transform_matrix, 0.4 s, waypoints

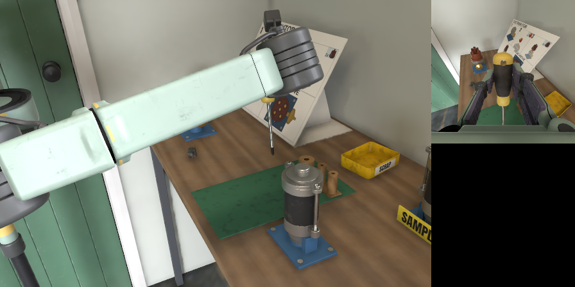R 717 -54 279, 24 91 -33, 97 -25 0, 31. Base. Camera 457 -702 497, 20 86 -47, 96 -27 -9
matrix: 0.080 0.968 0.236 0.717 0.322 -0.249 0.913 -0.054 0.943 0.003 -0.331 0.279; gripper: 0.031
base: 0.000 0.000 0.000

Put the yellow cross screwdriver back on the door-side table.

matrix: -0.031 0.999 -0.037 0.711 0.623 0.048 0.780 0.024 0.781 0.001 -0.624 0.230; gripper: 0.000
